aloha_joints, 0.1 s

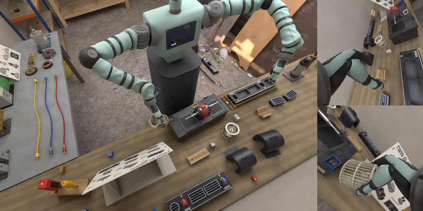R joints 94 87 -124 133 37 -54 109, 392 -312 179, 2 -8 -100, 100 6 2, 74, tips 12 -5 105, 18 83 106, 3 81 106. L joints 62 90 -72 95 138 -51 -34, 471 380 242, 0 0 -100, -64 77 0, 70, tips 12 2 105, 18 -81 105, 3 -81 105. Torso joints 335. Base. Camera 810 -424 992, -52 16 -84, 41 91 -8
[1.077, 1.577, -1.262, 1.652, 2.406, -0.893, -0.590, 0.87, 0.012, 0.002, 0.105, 0.018, -0.081, 0.105, 0.003, -0.081, 0.105, 1.641, 1.522, -2.170, 2.322, 0.653, -0.945, 1.909, 0.92, 0.012, -0.005, 0.105, 0.018, 0.083, 0.106, 0.003, 0.081, 0.106, 0.335, 0.000, 0.000, 0.000]

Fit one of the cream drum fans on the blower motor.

[1.078, 1.572, -1.263, 1.647, 2.405, -0.894, -0.590, 0.87, 0.012, 0.002, 0.105, 0.018, -0.081, 0.105, 0.003, -0.081, 0.105, 1.611, 1.585, -2.124, 2.236, 0.590, -0.558, 1.860, 0.73, 0.013, 0.025, 0.106, 0.017, 0.067, 0.108, 0.003, 0.072, 0.105, 0.336, 0.000, 0.000, 0.000]
